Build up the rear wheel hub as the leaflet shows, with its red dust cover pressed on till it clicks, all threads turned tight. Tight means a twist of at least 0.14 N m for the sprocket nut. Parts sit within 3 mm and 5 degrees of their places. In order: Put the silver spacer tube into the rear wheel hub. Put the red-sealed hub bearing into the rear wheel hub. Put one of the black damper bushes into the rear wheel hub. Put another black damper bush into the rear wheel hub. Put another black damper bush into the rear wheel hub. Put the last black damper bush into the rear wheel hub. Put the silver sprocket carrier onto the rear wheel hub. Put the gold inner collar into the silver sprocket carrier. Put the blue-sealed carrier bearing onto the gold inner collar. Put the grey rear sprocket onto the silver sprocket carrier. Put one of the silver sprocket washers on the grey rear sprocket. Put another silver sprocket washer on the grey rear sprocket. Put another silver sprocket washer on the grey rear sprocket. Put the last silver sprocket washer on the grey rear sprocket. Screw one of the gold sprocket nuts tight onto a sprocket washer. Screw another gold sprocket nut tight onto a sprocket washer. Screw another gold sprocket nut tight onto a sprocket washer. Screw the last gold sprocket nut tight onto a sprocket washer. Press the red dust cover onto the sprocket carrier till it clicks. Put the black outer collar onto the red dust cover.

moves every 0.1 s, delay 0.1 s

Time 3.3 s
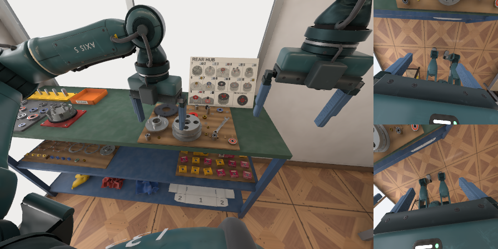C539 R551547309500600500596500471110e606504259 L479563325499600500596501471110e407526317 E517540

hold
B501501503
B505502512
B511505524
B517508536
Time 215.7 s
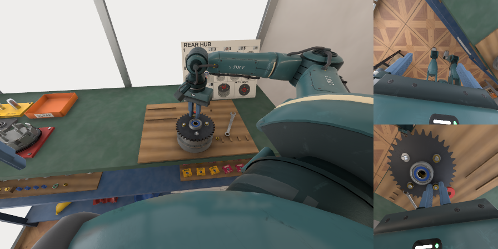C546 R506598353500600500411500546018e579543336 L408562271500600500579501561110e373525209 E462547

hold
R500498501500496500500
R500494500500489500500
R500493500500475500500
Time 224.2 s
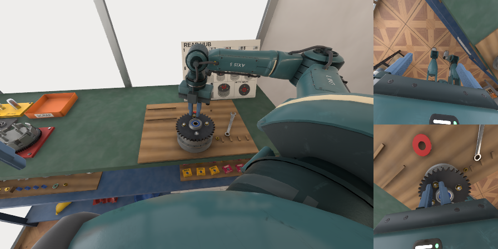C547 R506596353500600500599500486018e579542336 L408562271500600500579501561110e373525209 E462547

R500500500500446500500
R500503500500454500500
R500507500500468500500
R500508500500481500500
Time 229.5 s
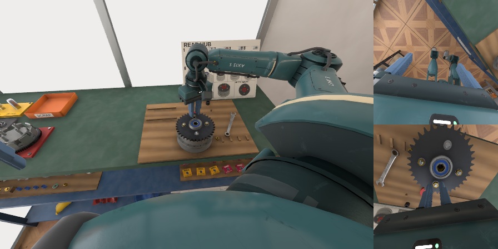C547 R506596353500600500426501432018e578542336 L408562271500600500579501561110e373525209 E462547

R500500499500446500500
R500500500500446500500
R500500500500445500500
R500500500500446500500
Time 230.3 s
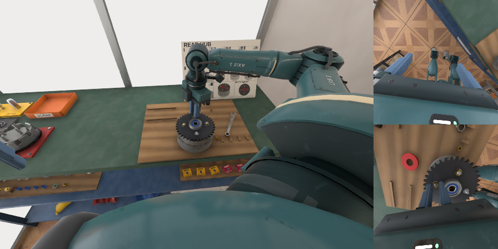C546 R506596353500600500567500426018e579542336 L408562271500600500579501561110e373525209 E462547

R500500500500446500500
R500500500500446500500
R500500500500446500500
R500500500500447500500e498497501
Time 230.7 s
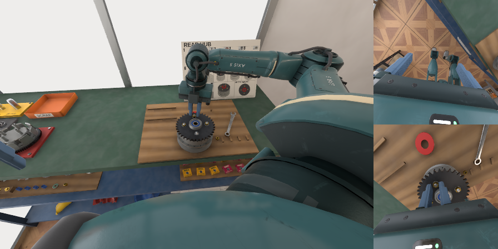C546 R506596353500600500600500495018e579543336 L408562271500600500579501561110e373525209 E462547

R500503500500454500500
R500507500500468500500
R500509500500481500500
hold
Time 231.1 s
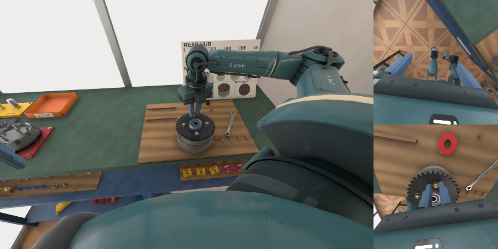C546 R506598353500600500586500551018e579543336 L408562271500600500579501561110e373525209 E462547

hold
hold
R500500500500500500482
hold
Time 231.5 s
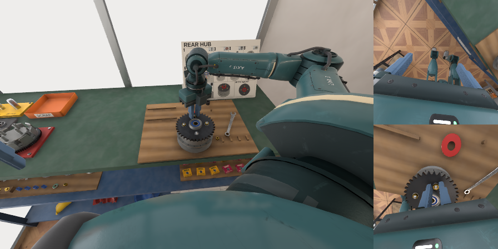C546 R506598353500600500584500554016e579543336 L408562271500600500579501561110e373525209 E462547

hold
hold
R500500500500511500500
R500500500500531500500
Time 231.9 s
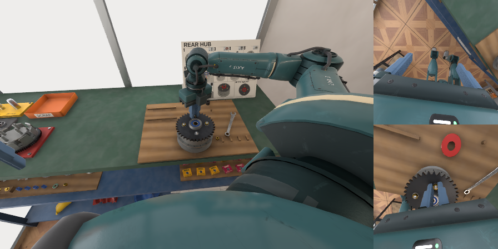C547 R506598353500600500587500550012e579543336 L408562271500600500579501561110e373525209 E462547

R500500500500547500500
R500500500500552500500
R500500500500552500500
R500500500500552500500
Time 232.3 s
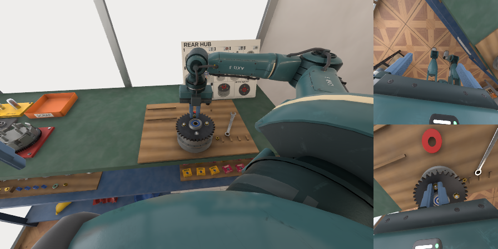C547 R506598353500600500598500480012e579544336 L408562271500600500579501561110e373525209 E462547

R500500500500552500500e501497500
R500500500500552500500
R500500500500552500500
R500500500500553500500
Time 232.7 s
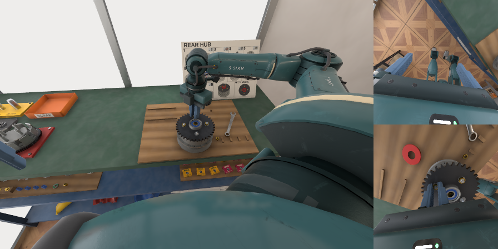C546 R506599353500600501558500418012e578543336 L408562271500600500579501561110e373525209 E462547

R500500500500553500500
R500500500500552500500
R500500500500552500500
R500500500500552500500e501498500
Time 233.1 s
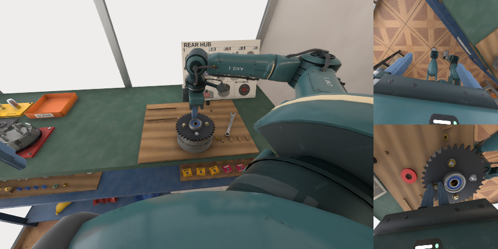C547 R506599353500600500485501401012e578544336 L408562271500600500579501561110e373525209 E462547

R500500500500552500500
R500500500500552500500
R500500500500553500500
R500500500500552500500
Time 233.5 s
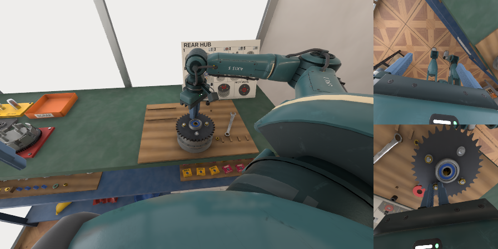C547 R506599353501600500421501439012e578544336 L408562271500600500579501561110e373525209 E462547

R500500500500552500500
R500500500500552500500
R500500500500552500500e501497500
R500500500500552500500
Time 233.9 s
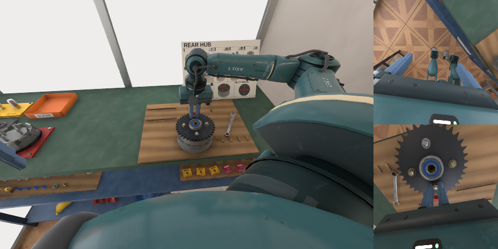C547 R506599353501600500400501509012e578544336 L408562271500600500579501561110e373525209 E462547

R500500500500542500500
R500500500500521500500
hold
hold
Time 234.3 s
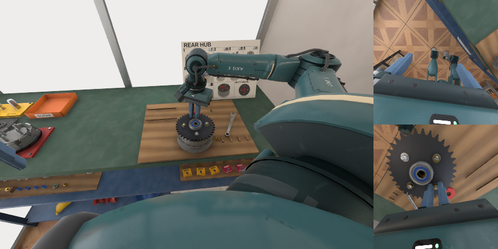C547 R506599353500600500411500546012e578544336 L408562271500600500579501561110e373525209 E462547

R500500500500499500510
R500500500500500500506
hold
hold
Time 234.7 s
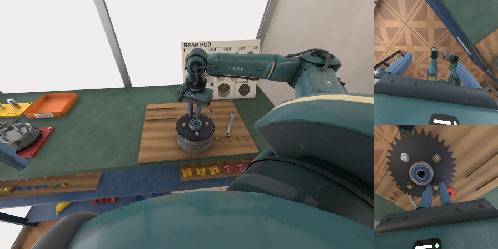C547 R506599353500600500411500546018e578544336 L408562271500600500579501561110e373525209 E462547

R500499500500498500500
R500494500500492500500
R500490500500483500500
R500492500500467500500
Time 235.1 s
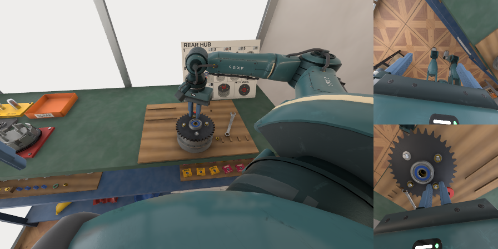C547 R506597353500600500406500535018e578543336 L408562271500600500579501561110e373525209 E462547

R500498500500454500500
R500500500500448500500
R500500500500447500500
R500500500500446500500e501498500
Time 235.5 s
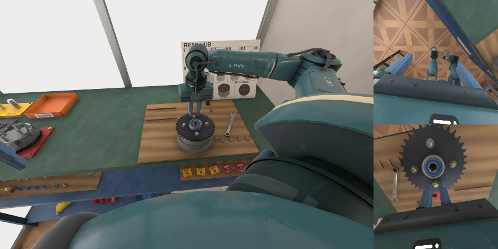C547 R506596353501600500406501465018e578544336 L408562271500600500579501561110e373525209 E462547

R500500500500446500500
R500500500500446501500
R500500500500446500500
R500500500500446500500
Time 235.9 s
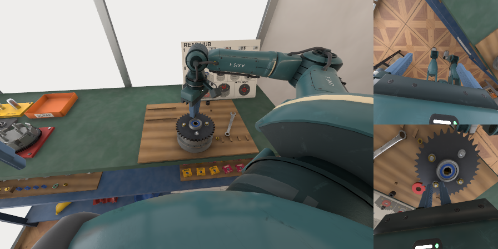C546 R506596353500600500458500409018e578543336 L408562271500600500579501561110e373525209 E462547

R500500500500446500500
R500500500500447500500e501497500
R500500500500445500500
R500500500500445500500
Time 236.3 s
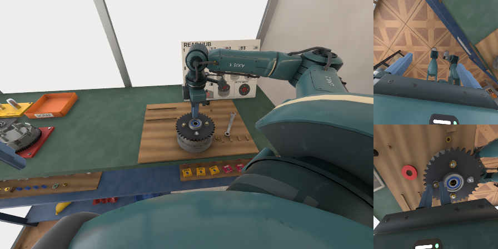C547 R506596353500600500535500406018e578543336 L408562271500600500579501561110e373525209 E462547

R500500499500447500500
R500500500500447500500
R500500500500447500500
R500500500500446500500
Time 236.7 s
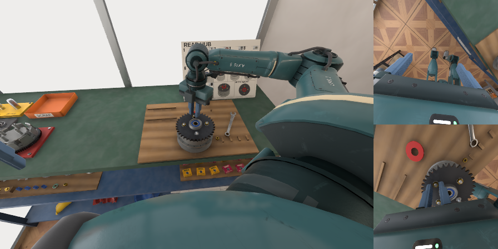C546 R506596353500600500590500457018e579543336 L408562271500600500579501561110e373525209 E462547

R500500500500446500500e501497500
R500500500500447500500
R500501500500449500500
R500506500500460500500
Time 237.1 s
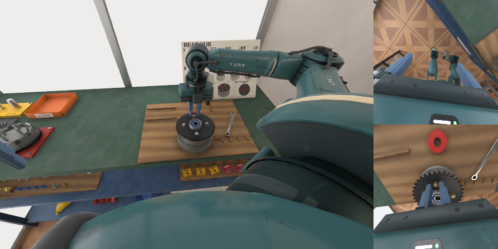C546 R506596353500600500595500532018e579543336 L408562271500600500579501561110e373525209 E462547

R500510500500474500500
R500508500500487500500
hold
hold
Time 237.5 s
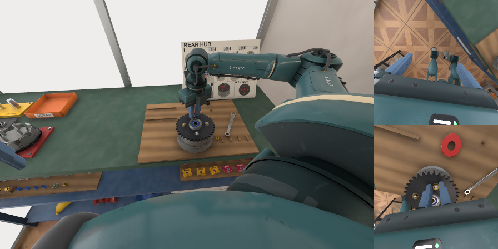C547 R506599353500600500584500555018e579544335 L408562271500600500579501561110e373525209 E462547

hold
R500500500500500500482
hold
hold
hold
